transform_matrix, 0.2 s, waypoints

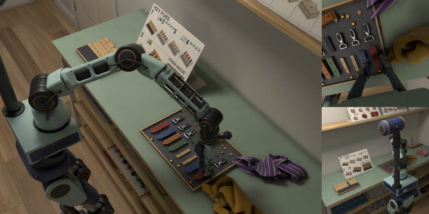R 452 -453 907, 0 0 -100, 3 -100 0, 31. Base. Camera -196 -1124 2211, 38 58 -72, 83 -55 0
matrix: 0.999 0.032 -0.001 0.452 0.032 -0.999 -0.001 -0.453 -0.001 0.001 -1.000 0.907; gripper: 0.031
base: 0.000 0.000 0.000

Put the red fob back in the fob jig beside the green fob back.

matrix: 0.999 0.032 -0.001 0.451 0.032 -0.999 -0.001 -0.453 -0.001 0.001 -1.000 0.895
